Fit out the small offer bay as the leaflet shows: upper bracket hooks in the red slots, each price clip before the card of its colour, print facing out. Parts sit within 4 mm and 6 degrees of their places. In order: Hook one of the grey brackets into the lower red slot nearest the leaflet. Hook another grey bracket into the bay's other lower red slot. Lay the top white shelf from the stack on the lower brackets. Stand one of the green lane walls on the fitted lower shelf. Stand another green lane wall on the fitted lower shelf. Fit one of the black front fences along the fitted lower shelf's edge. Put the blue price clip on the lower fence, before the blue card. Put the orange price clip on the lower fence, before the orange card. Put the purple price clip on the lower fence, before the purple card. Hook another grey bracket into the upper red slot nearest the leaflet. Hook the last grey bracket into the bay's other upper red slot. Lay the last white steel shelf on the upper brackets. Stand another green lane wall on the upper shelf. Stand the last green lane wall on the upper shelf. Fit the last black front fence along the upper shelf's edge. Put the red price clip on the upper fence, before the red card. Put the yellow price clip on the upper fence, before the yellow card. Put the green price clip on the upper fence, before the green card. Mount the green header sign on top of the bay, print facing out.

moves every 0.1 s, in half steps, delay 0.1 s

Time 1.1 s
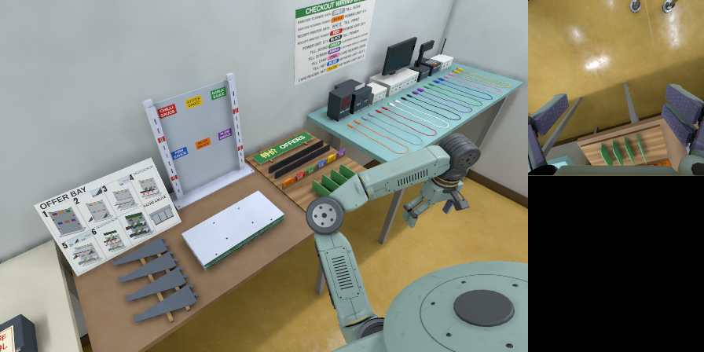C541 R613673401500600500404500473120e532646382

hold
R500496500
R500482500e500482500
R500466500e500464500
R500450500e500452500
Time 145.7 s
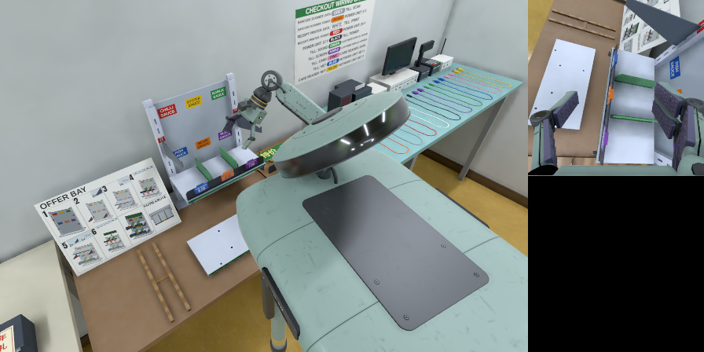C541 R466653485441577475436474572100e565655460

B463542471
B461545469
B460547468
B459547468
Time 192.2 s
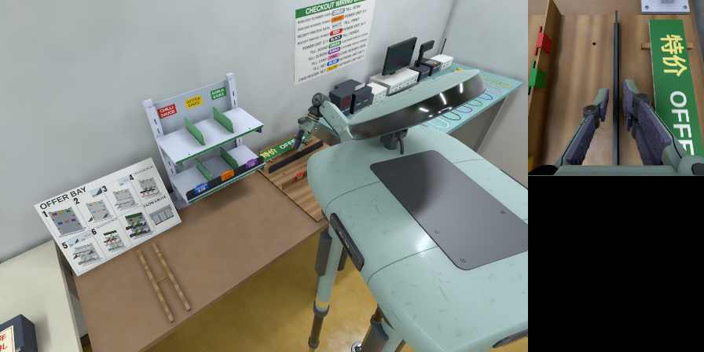C541 R533721561454582466441501581017e586681496

R500544500
R500538500
R500522500
R500510500
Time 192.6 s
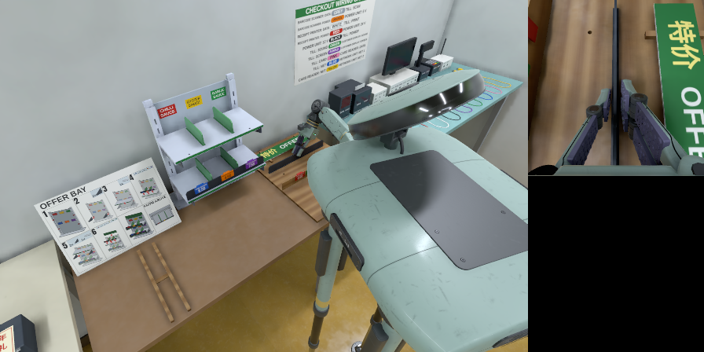C541 R533729561454582466441501581014e586685495

hold
R500500500500500500486
hold
hold
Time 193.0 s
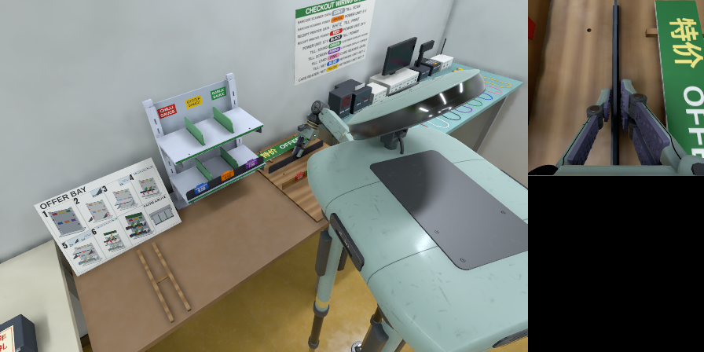C541 R533730561454582466441501581011e586686495

hold
hold
hold
hold
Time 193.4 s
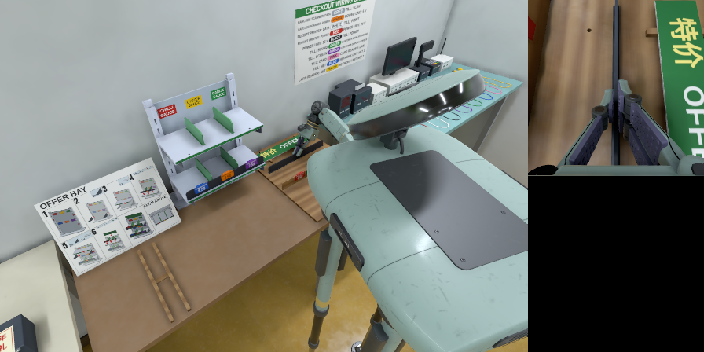C541 R533730561454582466441501581003e586686495

hold
R500484500
R500464500
R501438493503498500500
R503420484508498500500
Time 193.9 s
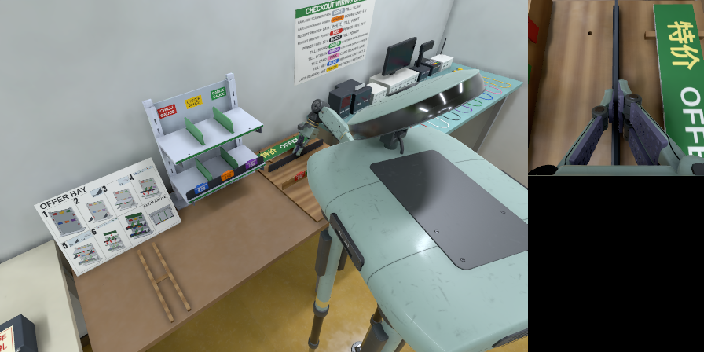C541 R533727561454582466441501581003e586685495

R505408464518494498500e571464478
R507402442525490496500e592458464
R509398424531488493500e595458457
R510396417534488493500e587460454
